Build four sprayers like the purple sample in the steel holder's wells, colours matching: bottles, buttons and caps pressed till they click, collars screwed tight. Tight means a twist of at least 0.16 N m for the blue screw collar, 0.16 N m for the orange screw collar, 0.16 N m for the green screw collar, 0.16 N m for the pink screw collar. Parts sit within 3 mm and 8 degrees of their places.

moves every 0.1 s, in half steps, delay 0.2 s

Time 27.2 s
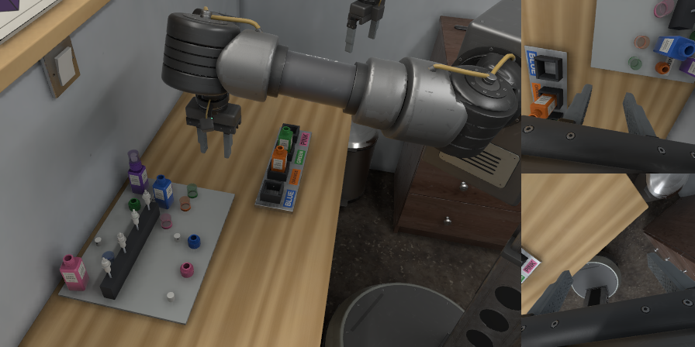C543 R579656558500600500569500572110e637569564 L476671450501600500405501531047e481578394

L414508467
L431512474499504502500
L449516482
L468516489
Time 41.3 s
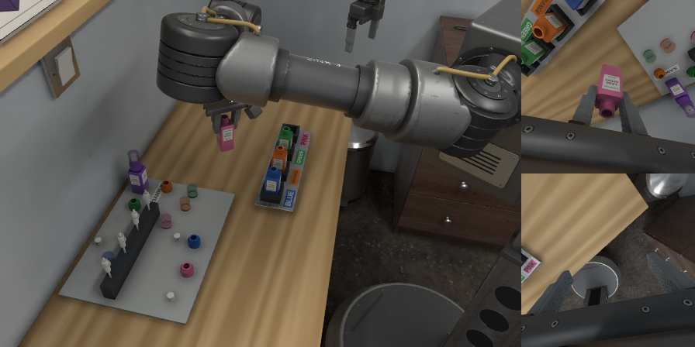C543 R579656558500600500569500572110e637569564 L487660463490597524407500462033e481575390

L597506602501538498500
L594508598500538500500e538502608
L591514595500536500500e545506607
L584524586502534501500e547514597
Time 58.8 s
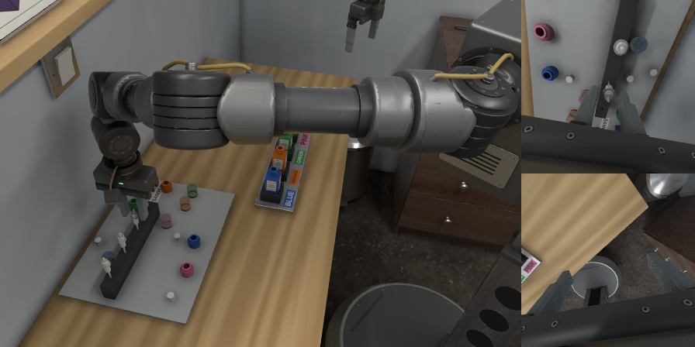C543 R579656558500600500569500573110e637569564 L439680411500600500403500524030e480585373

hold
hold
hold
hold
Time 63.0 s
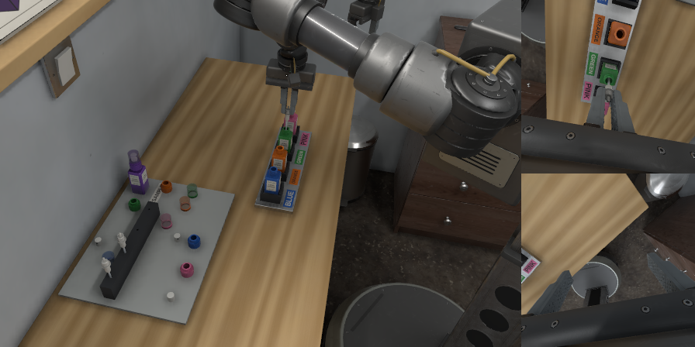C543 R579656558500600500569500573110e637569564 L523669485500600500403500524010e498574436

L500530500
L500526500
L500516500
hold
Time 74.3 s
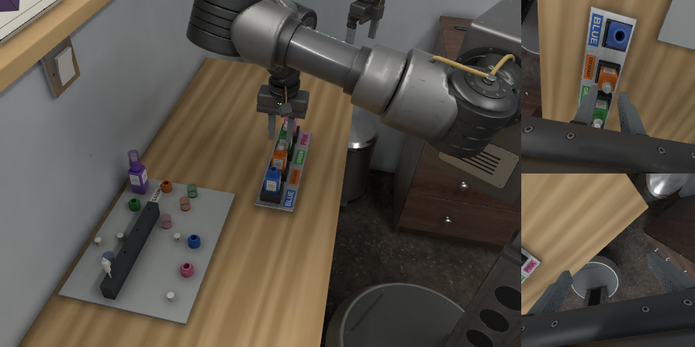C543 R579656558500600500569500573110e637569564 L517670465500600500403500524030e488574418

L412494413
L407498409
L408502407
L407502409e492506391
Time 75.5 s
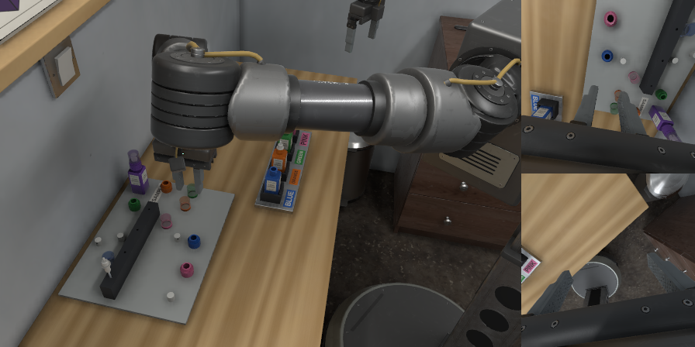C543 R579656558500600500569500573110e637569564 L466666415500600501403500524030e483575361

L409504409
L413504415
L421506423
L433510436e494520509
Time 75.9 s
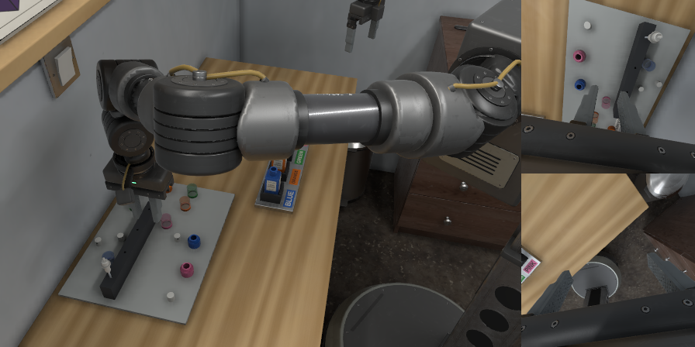C543 R579656558500600500569500573110e637569564 L445667394501600501403500524030e485577353

L447512450
L464516466
L479514483
L492510493
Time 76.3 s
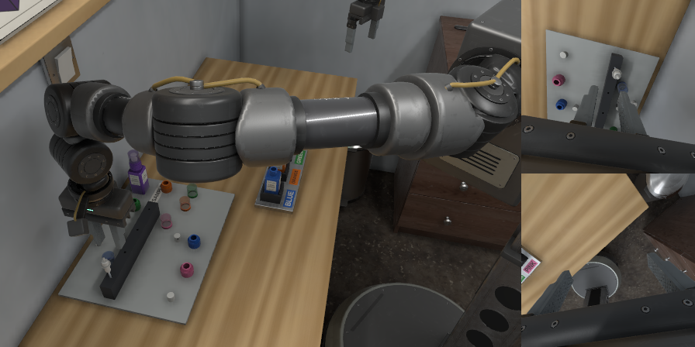C543 R579656558500600500569500573110e637569564 L433670382501600501403500524030e484580355

hold
L500502500
hold
hold
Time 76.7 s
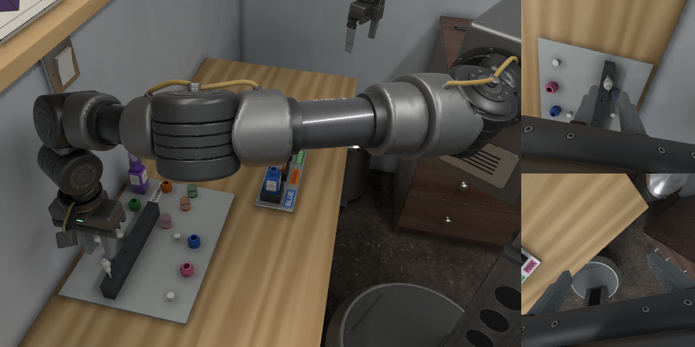C543 R579656558500600500569500573110e637569564 L431671380500600500403500524030e483581355

hold
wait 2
L501498503
hold
hold
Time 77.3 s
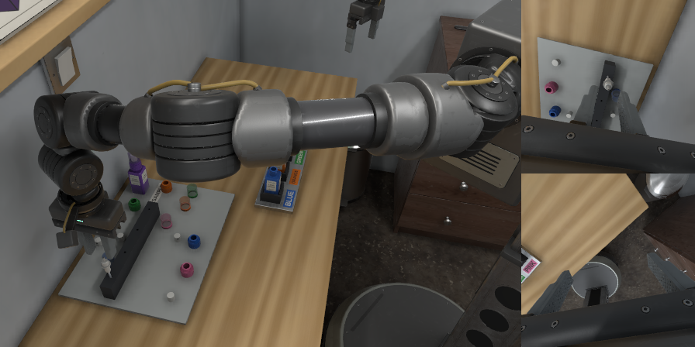C543 R579656558500600500569500573110e637569564 L431672380500600500403500524030e483581355

hold
L500520500
L500540500e497530503
L501546498
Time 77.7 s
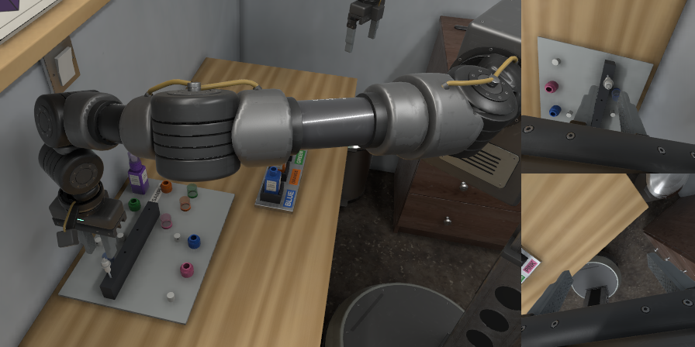C543 R579656558500600500569500573110e637569564 L431672381500600500403500524030e483581355

L499536497
L498520499
hold
hold
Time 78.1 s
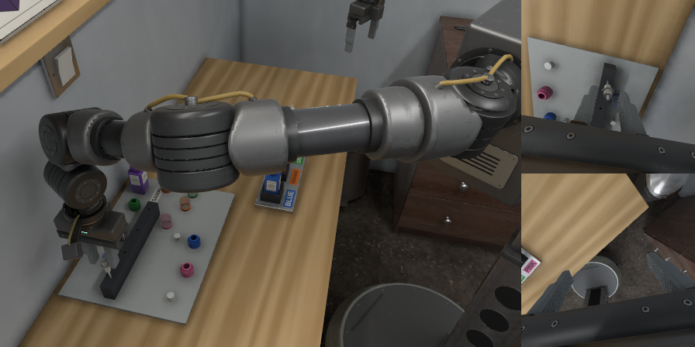C543 R579656558500600500569500573110e637569564 L431680380500600500403500524030e483586356

hold
hold
L500500500500500500470
hold
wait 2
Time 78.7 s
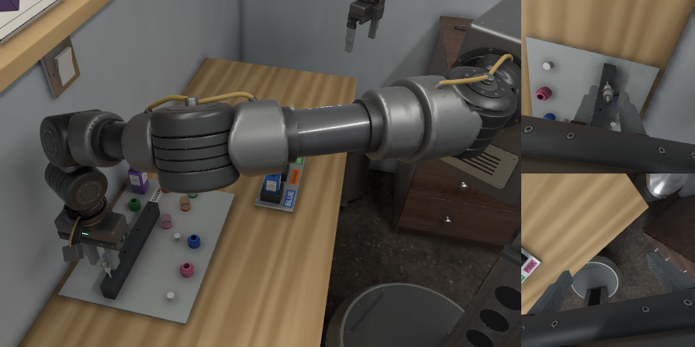C543 R579656558500600500569500573110e637569564 L431680380500600500403500524030e483587357

hold
hold
L500488500
L501466498
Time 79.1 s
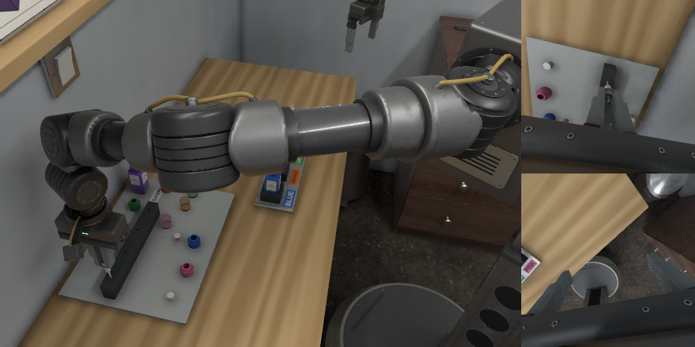C543 R579656558500600500569500573110e637569564 L431680381500600500403500524010e483587357

L501436498
L502412501
L510410508
L526428521
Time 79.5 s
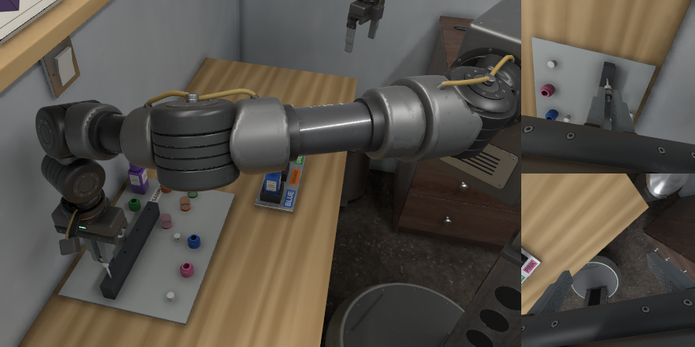C543 R579656558500600500569500573110e637569564 L431674380500600500403500524010e483584355

L551452540
L577468561e512478477
L595476575e509476484
L606482584e504474500
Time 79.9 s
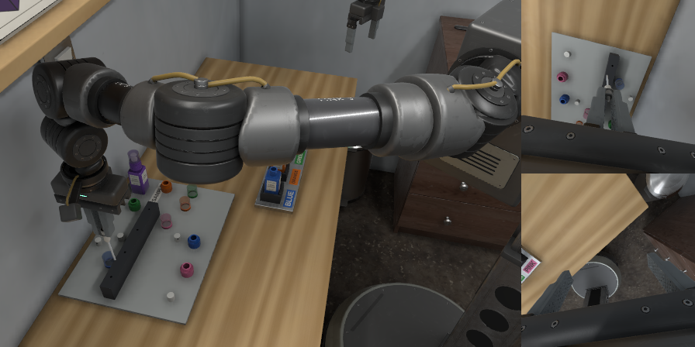C543 R579656558500600500569500573110e637569564 L437658386499600500403499524010e486576350

L609486587e501470513
L609490587e498470527
L609490587e493474538
L607492586e491478550
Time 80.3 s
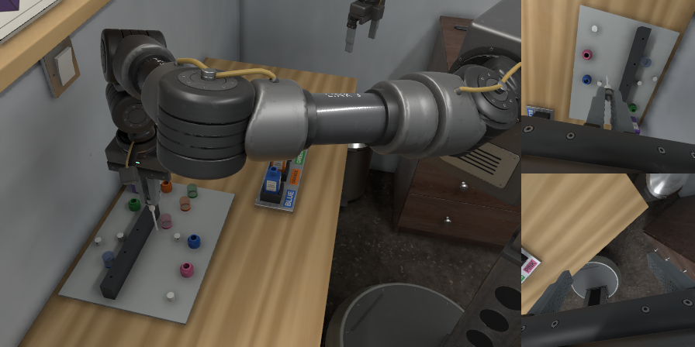C543 R579656558500600500569500572110e637569564 L455655400499600500403499524010e486572350

L609490587e489478565
L609490587e489476575
L611490588e491474587
L609492587e494474599
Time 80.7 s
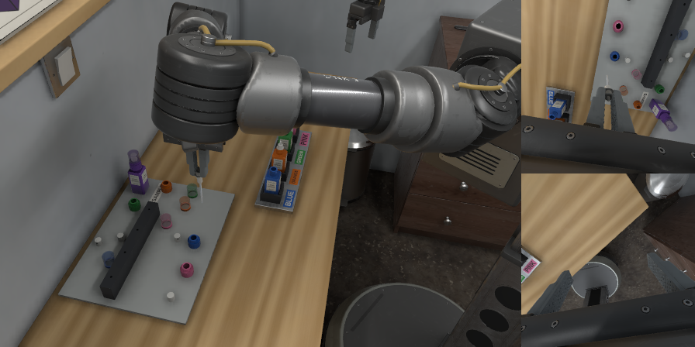C543 R579656558500600500569500573110e637569564 L479653419499600500403499524010e484566364

L604494585e500476606
L596496578e504480603
L583500566e508486594
L566506550
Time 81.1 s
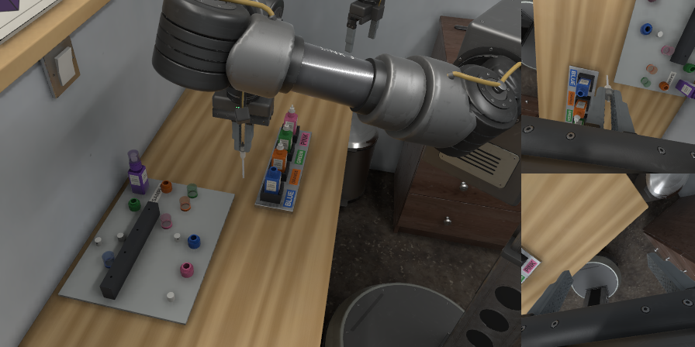C543 R579656558500600500569500573110e637569564 L500651436499600500403499524010e484561384

L546510536
L527514519
L513512510
hold
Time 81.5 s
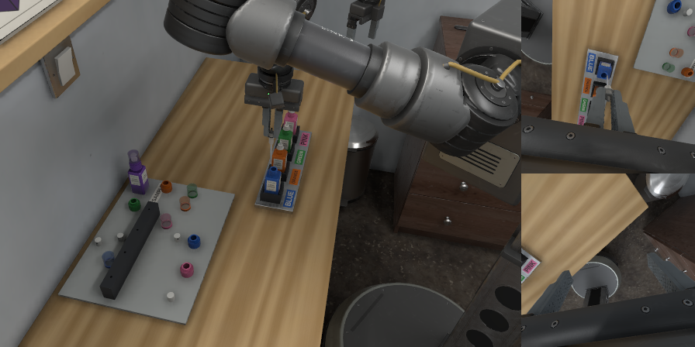C543 R579656558500600500569500573110e637569564 L512652446500600500403500524010e485560396

hold
hold
L500520500
L499542502
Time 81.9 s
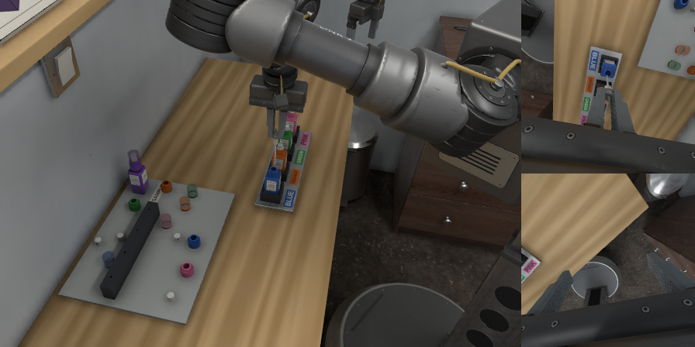C543 R579656558500600500569500573110e637569564 L513653446500600500403500524010e485561397

L499560502
L499566502
L498566499e492544514
L501562498e496540516
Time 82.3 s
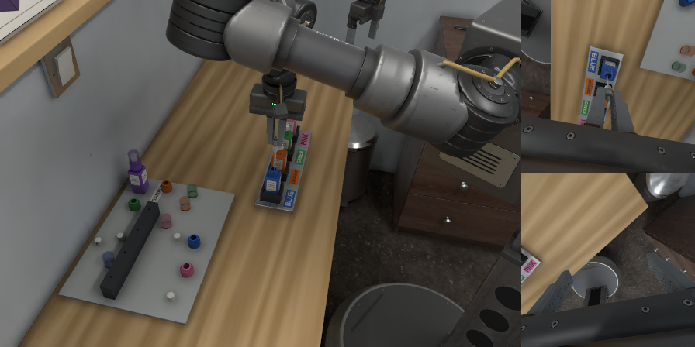C543 R579656558500600500569500573110e637569564 L513662447500600500403500524010e484569400

L501548498
L500538500
L500530500
L500526500
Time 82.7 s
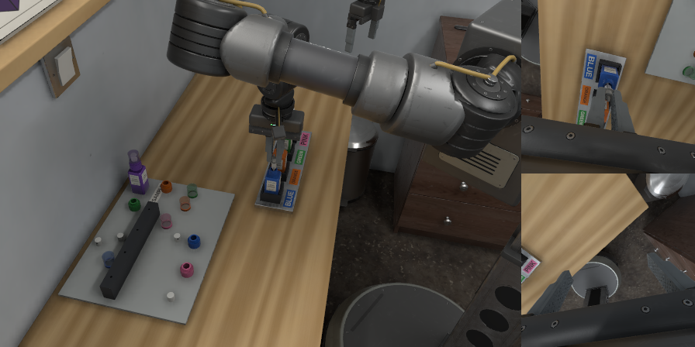C543 R579656558500600500569500572110e637569564 L513673446500600500403500524010e483575402

L500516500
hold
hold
hold
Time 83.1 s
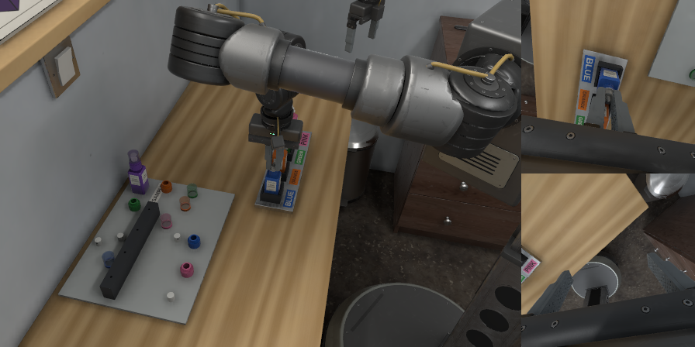C543 R579656558500600500569500573110e637569564 L513678447500600500403500524010e482579403

L500502500500500500533
hold
hold
hold
hold
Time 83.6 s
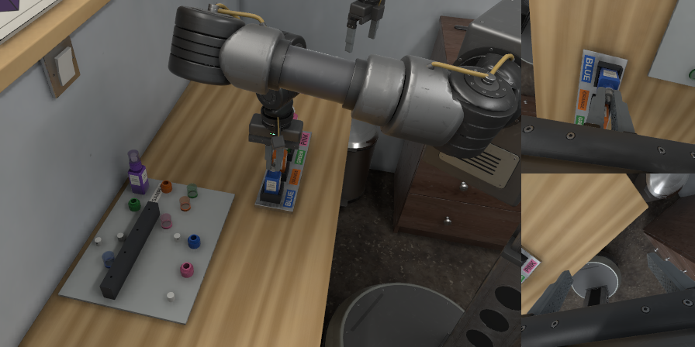C543 R579656558500600500569500573110e637569564 L513678447500600500403500524013e482579403

hold
L501494498
L501476498
L497454497500498500500
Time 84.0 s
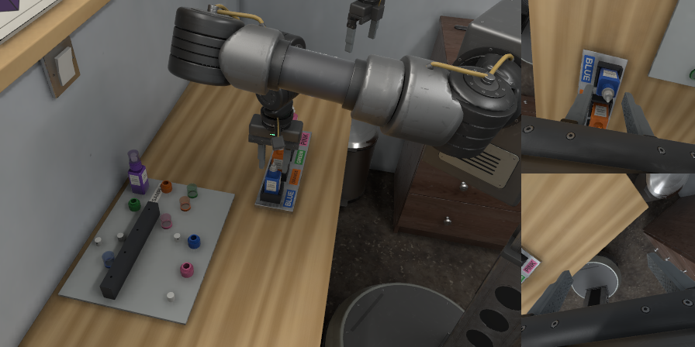C543 R579656558500600500569500573110e637569564 L513678447500600500403500524043e482579403

L485444483500494500500
L472450463500490500500
L450472437500488500500
L432498417500486500500e490504390
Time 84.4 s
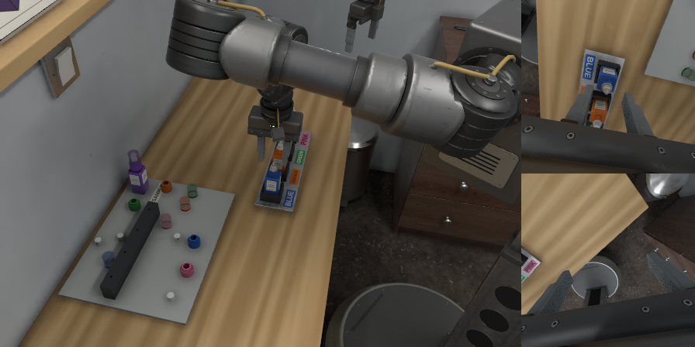C543 R579656558500600500569500573110e637569564 L512671445500600500402500522043e482574400

L420524403498484499500e493518379
L419538401500482500500e500530377
L421544401500482500500e507538382
L422544404500482500500e513538393
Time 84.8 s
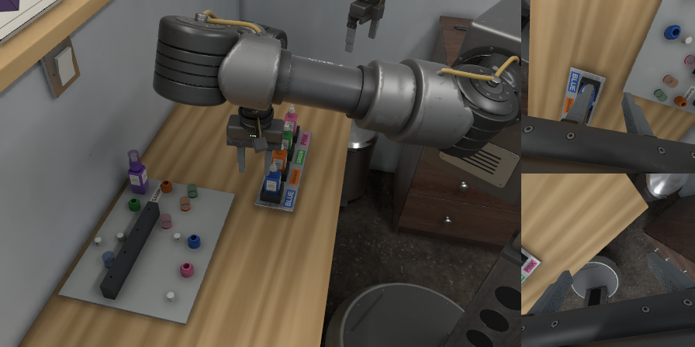C543 R579656558500600500569500573110e637569564 L497670428500600500401500511043e481575372

L422546404500484500500e518536402
L422548404499484502500e521544409
L428548411499484502500e522544425
L435544420499486502500
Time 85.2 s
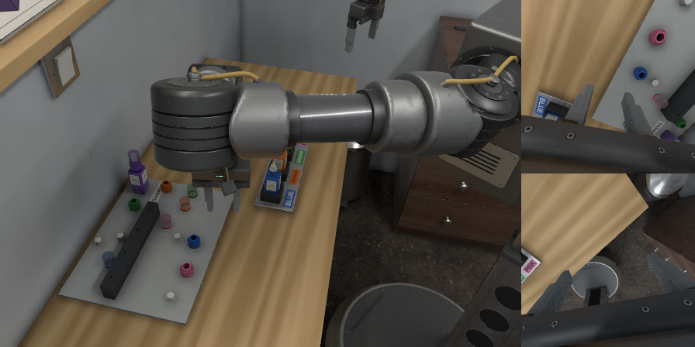C543 R579656558500600500569500573110e637569564 L482679408501600501400501499043e484583352

L449540439499488502500e514530460
L462534455499490502500e509526473
L475528471
L487520484500496500500
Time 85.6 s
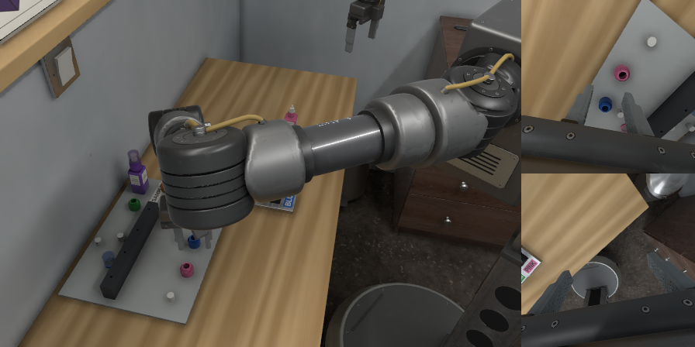C543 R579655558500600500569500573110e637569564 L470687394500600500400500491043e487589344

L494512493
hold
hold
hold
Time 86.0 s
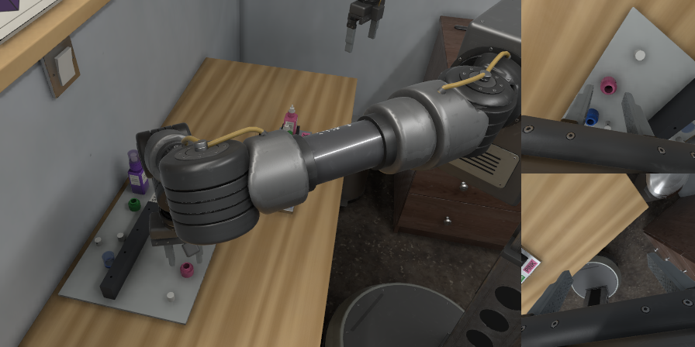C543 R579656558500600500569500573110e637569564 L467692390500600500401500487043e488591342

L500520500
L500540500
L500548500
L498538499
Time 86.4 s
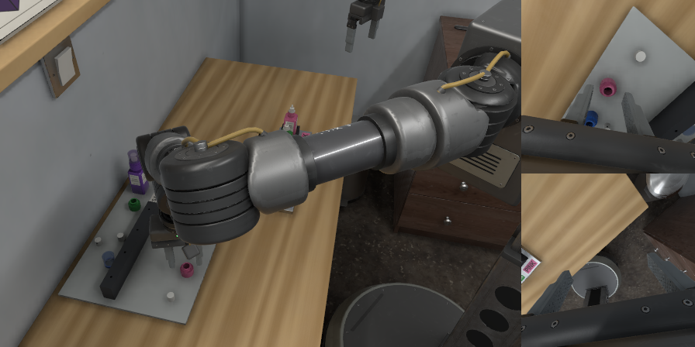C543 R579656558500600500569500573110e637569564 L467694390500600500401500487043e488592342

L500522500
hold
hold
hold
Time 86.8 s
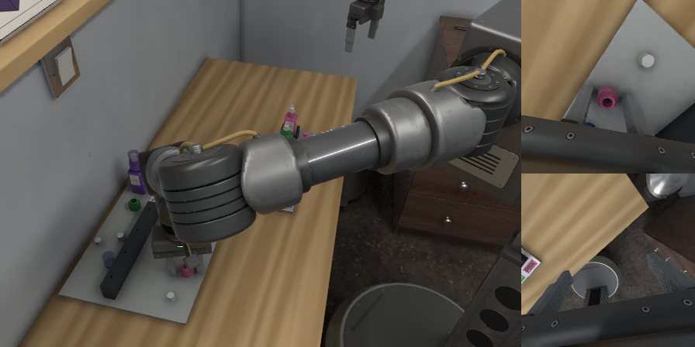C543 R579656558500600500569500573110e637569564 L467701390500600500401500487043e487595345

hold
L500500500500500500473
hold
L500498500
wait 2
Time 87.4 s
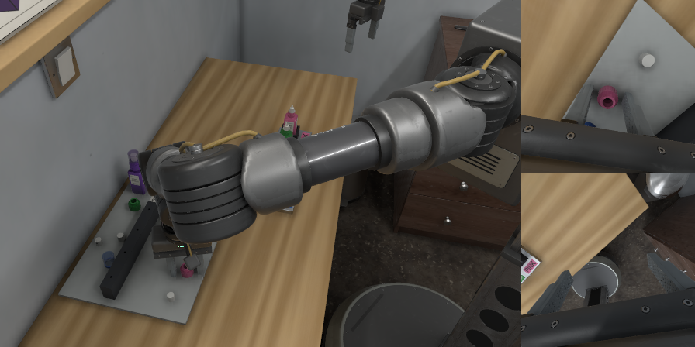C543 R579656558500600500569500573110e637569564 L467701390500600500401500487032e487595345

hold
L500488500
L502468501
L509444515500496500500
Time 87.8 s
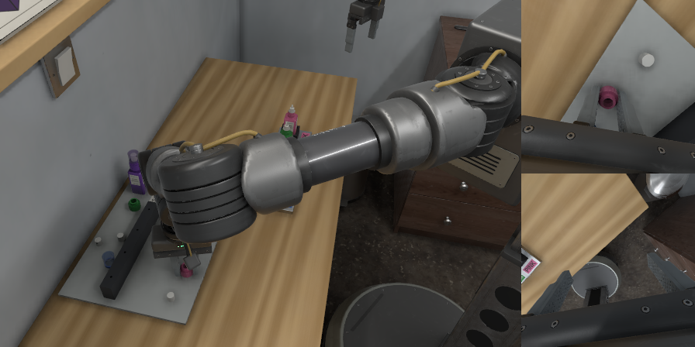C543 R579656558500600500569500573110e637569564 L467700390500600500401500487026e487595345

L521426539500494500500
L534422565500492500500
Re498500499 L548432590500492500500e479468558
L558448608498492499500e471468583
